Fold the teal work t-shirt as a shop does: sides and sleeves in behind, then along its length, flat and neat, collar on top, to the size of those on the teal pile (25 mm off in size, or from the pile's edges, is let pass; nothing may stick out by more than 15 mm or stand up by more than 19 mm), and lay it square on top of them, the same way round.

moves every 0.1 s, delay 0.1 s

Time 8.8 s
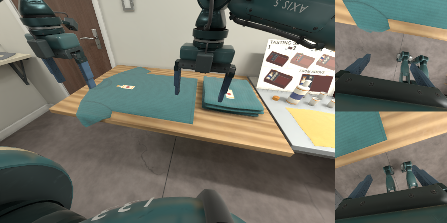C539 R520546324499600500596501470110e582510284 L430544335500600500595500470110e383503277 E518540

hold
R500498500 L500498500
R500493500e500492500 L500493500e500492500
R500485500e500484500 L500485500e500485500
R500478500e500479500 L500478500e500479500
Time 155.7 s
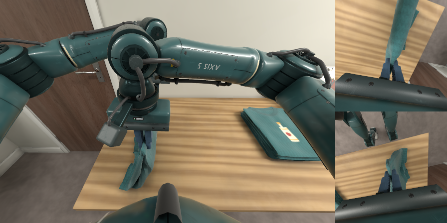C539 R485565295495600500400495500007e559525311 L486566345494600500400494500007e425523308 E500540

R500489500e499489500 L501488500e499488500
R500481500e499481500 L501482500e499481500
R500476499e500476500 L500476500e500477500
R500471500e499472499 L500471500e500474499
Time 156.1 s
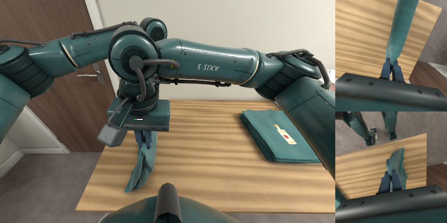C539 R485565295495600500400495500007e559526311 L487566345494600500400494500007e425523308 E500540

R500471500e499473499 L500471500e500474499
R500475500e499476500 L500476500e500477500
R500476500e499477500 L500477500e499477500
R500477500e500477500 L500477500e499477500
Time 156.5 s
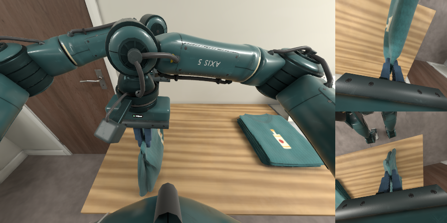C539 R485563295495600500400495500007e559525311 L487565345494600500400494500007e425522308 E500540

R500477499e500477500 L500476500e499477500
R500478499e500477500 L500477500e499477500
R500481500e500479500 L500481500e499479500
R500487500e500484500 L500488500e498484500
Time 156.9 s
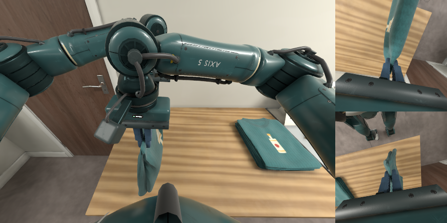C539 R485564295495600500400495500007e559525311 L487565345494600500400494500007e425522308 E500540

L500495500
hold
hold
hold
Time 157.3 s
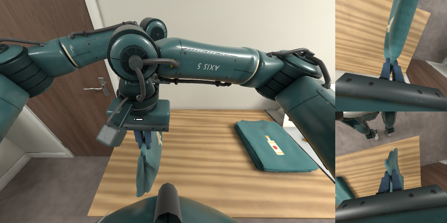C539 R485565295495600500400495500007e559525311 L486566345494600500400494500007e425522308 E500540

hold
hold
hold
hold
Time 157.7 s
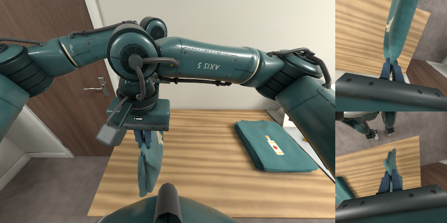C539 R485564295495600500400495500007e559525311 L487566345494600500400494500007e425522308 E500540

hold
hold
hold
hold
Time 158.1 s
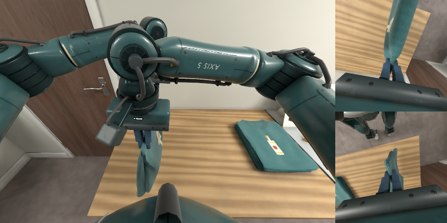C539 R485564295495600500400495500007e559525311 L487566345494600500400494500007e425522308 E500540

hold
hold
hold
hold
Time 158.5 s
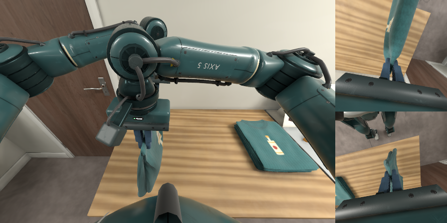C539 R485564295495600500400495500007e559525311 L487566345494600500400494500007e425522308 E500540

hold
R503499502500498499500 L499499502500498499500
R505498505500496498500 L497498504500496498500
R509496508500493497500e506491498 L495496506501493497500
R512495510501491496500e509483496 L494495508501491496500
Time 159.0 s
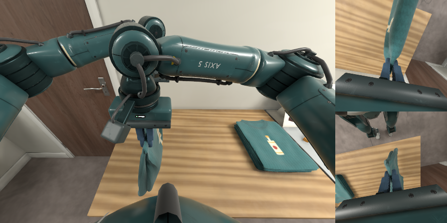C539 R487564297497600500400497495007e561524310 L485565346497600500400497494007e424523308 E500540

R513495511501490496500e510485496 L494494509501490496500
R512495512501489496500e509487496 L494495509501490496500
R513495512501489496500e509488496 L494495509501490496500
R512495513501489496500e508489496 L494495509501489496500
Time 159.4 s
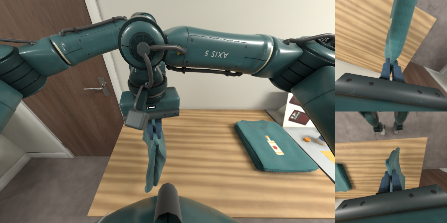C539 R491562301502600501402502481007e564520309 L483564350502600501402502482007e422523307 E500540

R512496513501490496500e507489496 L495496508501489496500
R512496513501490496500e507487495 L495496508501490496500
R512496514501489496500e507491496 L496496508501490496500
R512496514501489496500e506495497 L496496508501489496500
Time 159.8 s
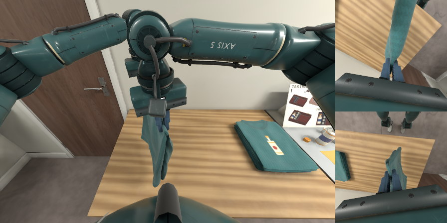C539 R497560308508600504407508465007e568514307 L481562354508600503407509465007e419523306 E500540

R512496515501489496500e506492496 L496497508502489496500
R511497515501490496500e505489495 L496497508502490496500
R511497515501490496500e505492496 L496497507502490496500
R511497516502490496500e506496497 L497497508502490496500
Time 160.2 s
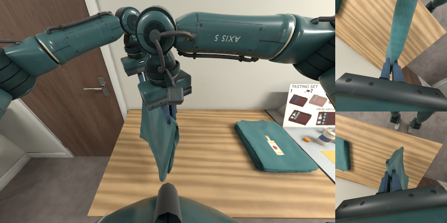C539 R502559314512599507414514451007e570511305 L479560357513599508414515451007e416523306 E500540

R511498517503490497500e506498498 L498498508503490497500
R511498517504489497500e506494496 L497498507503490497500
R512498518504489496500e506489494 L497498507503490496500
R511498518503490496500e506491495 L497498507503490496500
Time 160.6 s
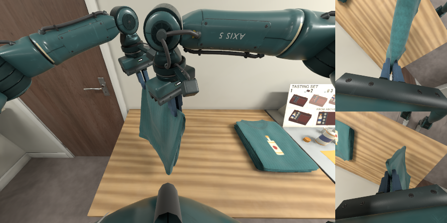C539 R506558321515598513422520441007e572509304 L478560360515598513422520441007e414523305 E500540

R511498519503490497500 L497498507504490497500
R511498519504490497500 L497498507504490497500
R511498519504490496500 L498498507503489496500
R510498520503490496500 L498498507503489496500
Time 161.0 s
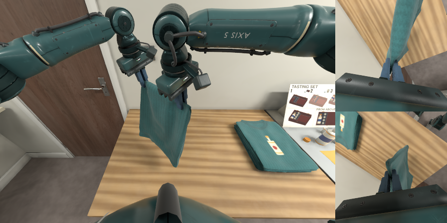C539 R511558329517596520432527431007e575508303 L477559363518596520432527431007e412523304 E500540

R509499520503489496500 L498498507504490496500
R509499520503489497500 L498498507504490497500
R509498521504490497500 L499498507503490497500
R508498521504490497500 L499498508503490497500
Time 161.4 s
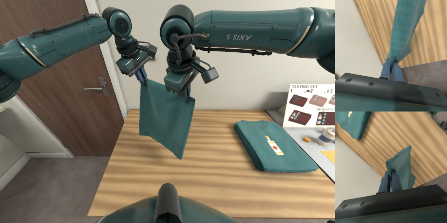C539 R515557339519594528447534423007e577509303 L476558366519594529447534423007e410524303 E500540

R507499521504490497500 L500498508504490497500
R506499522504490497500 L500499508505490497500
R506498522505490498500 L500498508505490498500
R505498522505490499500 L500498508505490498500
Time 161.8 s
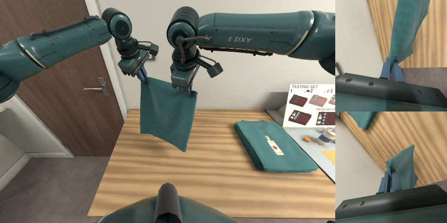C539 R518557347518592535458540418007e579509303 L476558369518591536458541419007e409524303 E500540

R506498523505490499500 L500498507505490499500
R506498524506490498500 L500498508505490499500
R505498524506490498500 L500498508505490498500
R504499523505490499500e506509501 L500498508505490498500
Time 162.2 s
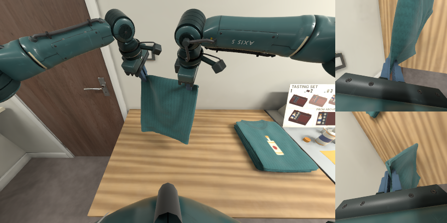C539 R520556358514588546473548417007e582511302 L476557373514588546473548417007e410524303 E500540

R504498524505490499500 L499498508506490499500e502496500
R504498525506490499500 L500498509506490499500e503495500
R504498525506490498500 L499498508505490498500
R504499525505490498500 L499498508505490498500
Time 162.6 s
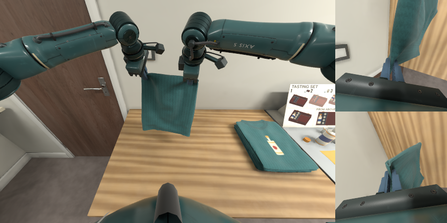C539 R522555367509584553484554417007e583514303 L476556376509584553484554417007e411522303 E500540

R503498525505490499500 L499498508505490499500
R503498524505490499500 L500498508505491499500
R502498520504492499500 L500498507505492499500
R501499514503494499500 L500499504503494499500
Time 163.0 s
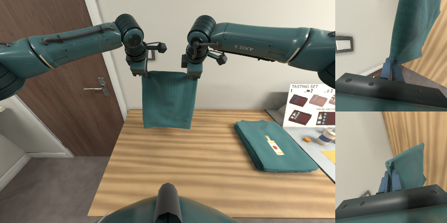C539 R523554378502580559497559420007e584516303 L475556380503580560496560420007e413522304 E500540

R500499507 L500499502
R500499502501499500500
L500500500501500500500
R500500499
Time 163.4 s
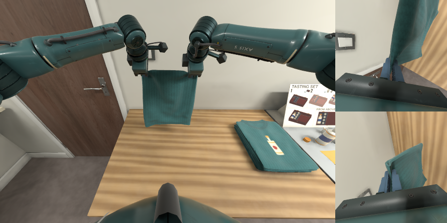C539 R524554381500579561500561421007e584517303 L475555381501579561500561421007e414522304 E500540

hold
hold
hold
hold
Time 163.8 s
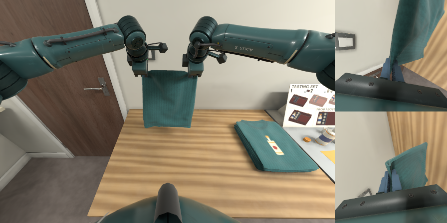C539 R524554381500579561500561421007e584517303 L475556381501579562500562421007e414522304 E500540

hold
hold
hold
hold
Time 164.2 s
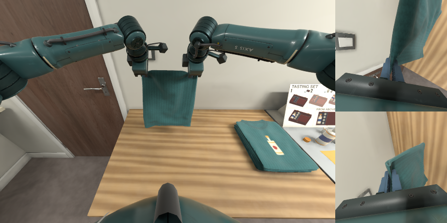C539 R524554381500579561500561421007e584517303 L475556381501579562500562421007e414522304 E500540

hold
hold
hold
hold
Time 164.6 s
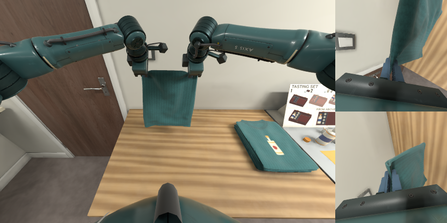C539 R524554380500579561500561421007e584517303 L475556381501579562500562421007e414522304 E500540

hold
hold
hold
hold
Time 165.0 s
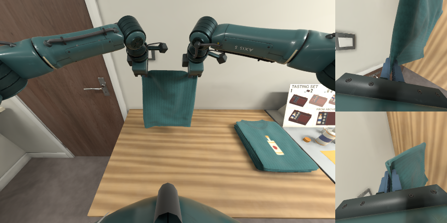C539 R524554380500579561500561421007e584517303 L475556381501579562500562421007e414522304 E500540

hold
hold
hold
hold
B500499500
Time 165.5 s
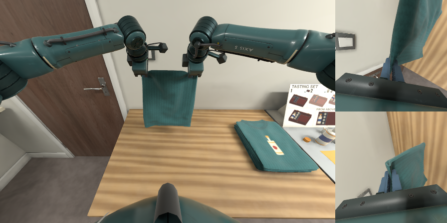C539 R524554380500579561500561421007e584517303 L475556381501579562500562421007e414522304 E500540

B500498500
B500496500
B500494500
B500491500
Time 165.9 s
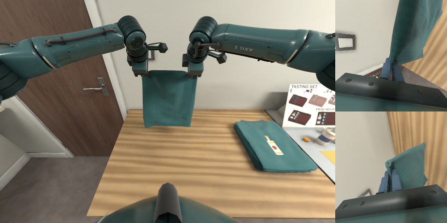C539 R524554380500579561500561421007e585517303 L475556381501579562500562421007e414522304 E500540

B500489500
B500487500
B500485500
B500483500
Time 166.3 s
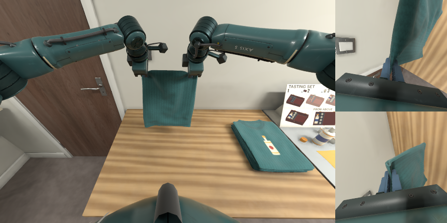C539 R524554380500579561500561421007e585517303 L475556381501579562500562421007e414522304 E500540

B500480500
B500478500
B500477500
B500475500
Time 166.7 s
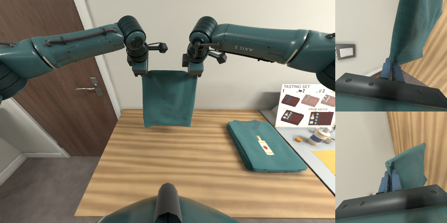C539 R524554380500579561500561421007e584517303 L475556381501579562500562421007e413522304 E500540

B499473500
B499471500
B500470500
B500469500
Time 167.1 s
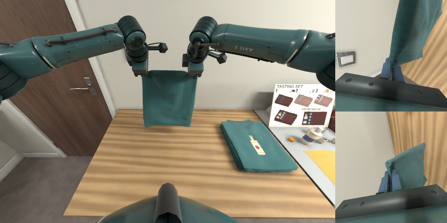C539 R524554381500579561500561421007e583517303 L475556381501579562500562421007e412522304 E500540

B500467500
B500466500
B500464500
B500463500
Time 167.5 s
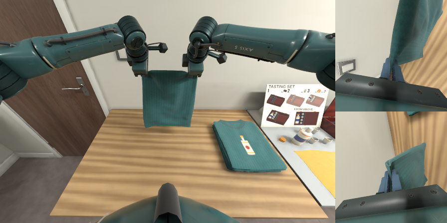C539 R524554381500579561500561421007e583517303 L475556381501579562500562421007e412522304 E500540

B500462500
B500462500
B499461500
B499460500
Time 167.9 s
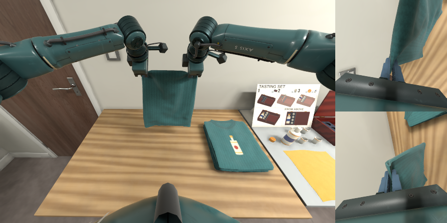C539 R524554380500579561500561421007e584517303 L475556381501579562500562421007e414522304 E500540

L500499499 B500459501
B500459501
B500459500
B500459500
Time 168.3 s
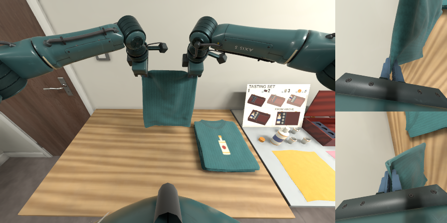C539 R524554380500579561500561421007e582517303 L475556380501579562500562421007e411522304 E500540

B500459500
B500459500
B499459500
B499459500
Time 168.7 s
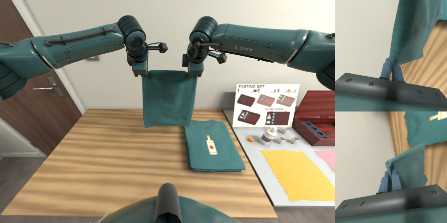C539 R524554380500579561500561421007e584517303 L475555381501579562500562421007e413522304 E500540

B500460500
B500461500
B500462500
B500462500
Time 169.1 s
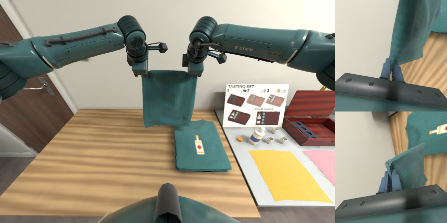C539 R524554380500579561500561421007e584517303 L475556381501579562500562421007e413522304 E500540

B500463500
B500464500
B500466500
B499467500
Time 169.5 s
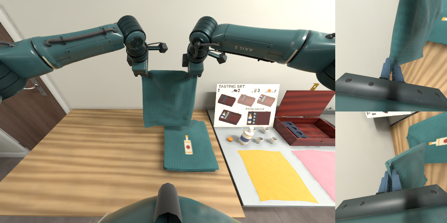C539 R524554380500579561500561421007e584517303 L475555381501579562500562421007e413522304 E500540

B499468500
B500469500
B500471500
B500473500
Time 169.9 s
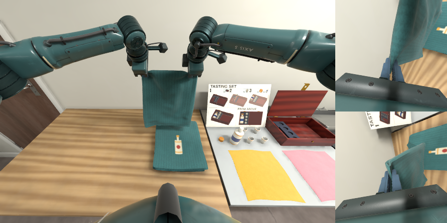C539 R524554380500579561500561421007e584517303 L475555381501579562500562421007e413522304 E500540

B500475500
B500477500
B500479500
B500481500
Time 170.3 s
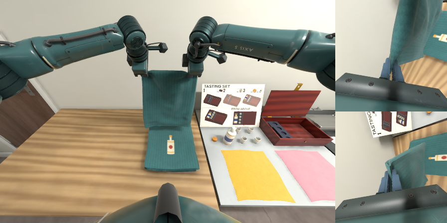C539 R524554380500579561500561421007e584517303 L475555381501579562500562421007e413522304 E500540

B500483500
B500485500
B500487500
B500489500
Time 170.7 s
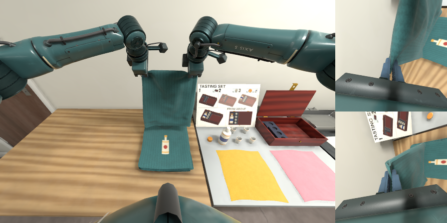C539 R524554381500579561500561421007e584517303 L475555381501579562500562421007e413522304 E500540

B500491500
B500493500
B500496500
hold
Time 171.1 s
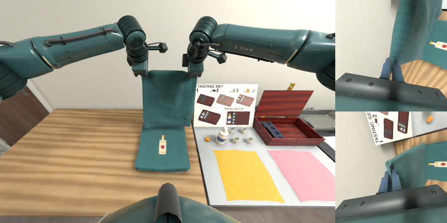C539 R524554381500579561500561421007e584517303 L475555381501579562500562421007e413522304 E500540

hold
hold
hold
hold
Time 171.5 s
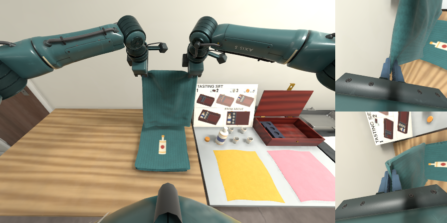C539 R524554380500579561500561421007e585517303 L475555381501579562500562421007e414522304 E500540

hold
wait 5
R498500503501500500500 L498500503501500500500
R497500508 L496500508
R494500513502500500500 L494500513502500500500
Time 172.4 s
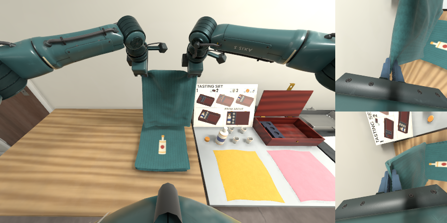C539 R523554381500579562500562421007e584517304 L475555381501578562500562422007e413522304 E500540

R492499517504500500500 L493499517503500500500
R492499518504499499500 L492499518504500500500
R493499519504499499500 L492499519504500499500
R494499519504500500500 L493500519504499499500
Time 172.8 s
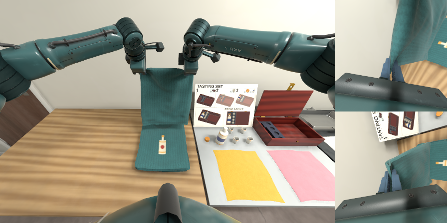C539 R520554390501576565500565424007e577519306 L471555390501575566500566425007e414524305 E500540

R494500518504500500500 L494500518503499500500
R495500518504500500500 L494499518503500500500
R495500518504500500500 L495499518504500500500
R495499518504500500500 L496500518504500500500
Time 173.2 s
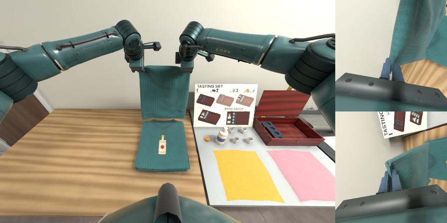C539 R518554396500573568500568427007e573520308 L469555397501573569500569427007e416525306 E500540

R497499517505500500500 L496500517504500500500
R498500517504500500500 L497500517504500500500
R499501517504500500500 L499500517504500500500
R499501518504499500500 L499501519504500499500
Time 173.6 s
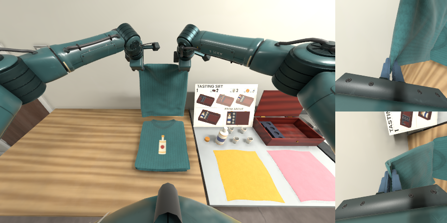C539 R516554405500569573499573431007e566522310 L468556405500569573499573431007e420527308 E500540

R500503520504499499500 L499503520
R499505521503500500500 L500505521503500500500
R500507521503500500500 L500507521504499500500e517503505
R500508520504500500500 L500508520504499500500
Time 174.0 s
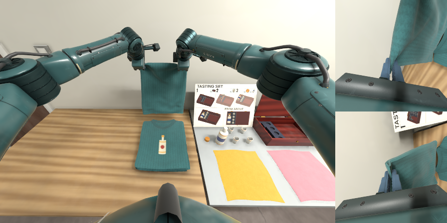C539 R516556412500566575500575434007e561525310 L467558413501566575500575434007e424529309 E500540

R500510517504500500500 L501509517504500500500
R500511513504500500500 L501511513503500500500
R500512509503500499500 L500512509503500500500
R500512504 L500512504
